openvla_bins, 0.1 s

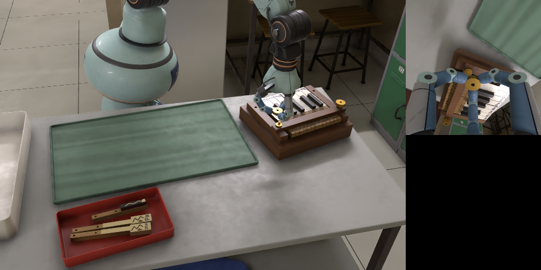R 201 -57 1189, -2 78 63, -32 -60 73, 22, tips 0 -20 132, 16 9 132, -16 9 132. Base. Camera 818, 1 -78 -63

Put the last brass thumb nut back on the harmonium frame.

129 131 128 127 122 123 13 128 128 128 128 128 128 128 128 128 128 128 128
